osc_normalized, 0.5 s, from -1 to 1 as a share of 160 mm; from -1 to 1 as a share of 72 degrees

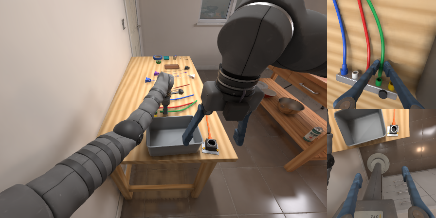R 327 -94 323, 0 0 -100, 12 -99 0, 124. L 739 70 34, 20 0 -98, -97 -15 -20, 12. Camera 104 10 614, 75 9 -66, 12 -99 0

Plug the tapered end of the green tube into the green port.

[0.000, 0.000, 0.000, 0.000, 0.000, 0.000, -1.00, -0.010, 0.036, -0.001, 0.002, 0.001, -0.007, 1.00]
